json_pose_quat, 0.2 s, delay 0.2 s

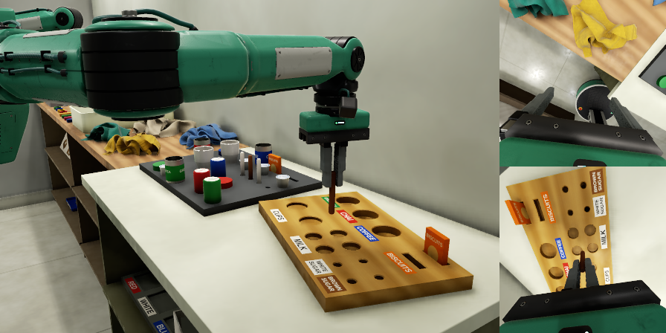R 401 -698 135, 1 0 -100, -77 64 -1, 10. L 517 287 241, 0 0 -100, 0 -100 0, 110. Base. Camera -272 -1045 378, 75 60 -28, 62 -79 -2
{"right": {"position": [0.401, -0.698, 0.135], "rotation": [0.006, -0.426, 0.905, 0.000], "gripper": 0.010}, "left": {"position": [0.517, 0.287, 0.241], "rotation": [0.000, -1.000, 0.000, 0.001], "gripper": 0.110}, "base": [0.000, 0.000, 0.000]}

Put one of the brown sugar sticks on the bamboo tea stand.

{"right": {"position": [0.344, -0.785, 0.129], "rotation": [0.004, -0.425, 0.905, -0.002], "gripper": 0.009}}
